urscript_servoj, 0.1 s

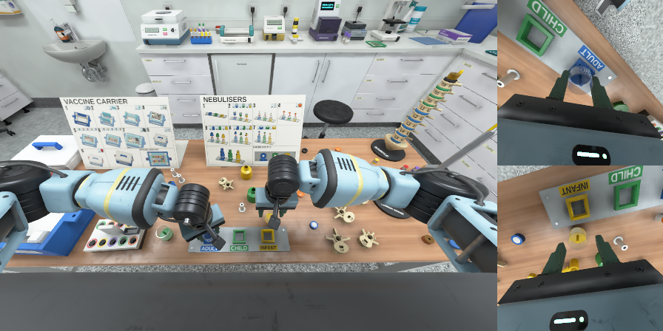R joints 88 28 -86 113 67 -90 83, 393 -73 81, 0 2 -100, -2 100 2, 56. L joints 95 36 -105 123 -116 78 -59, 340 127 43, 0 0 -100, -49 87 0, 41. Torso joints 444. Base. Head 0 50. Camera 169 0 592, 64 0 -77, 0 -100 0
servoj([1.5334, 0.4841, -1.5058, 1.9692, 1.1728, -1.5676, 1.4442]) # right
rq_move(125) # right
servoj([1.6651, 0.6298, -1.8313, 2.1549, -2.0169, 1.3559, -1.0289]) # left
rq_move(160) # left
set_torso([0.444])
set_base([0.000, 0.000, 0.0000])
set_head([0.0000, 0.8788])

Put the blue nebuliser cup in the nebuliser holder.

servoj([1.5168, 0.4942, -1.5145, 1.9448, 1.1538, -1.5443, 1.4156]) # right
rq_move(132) # left
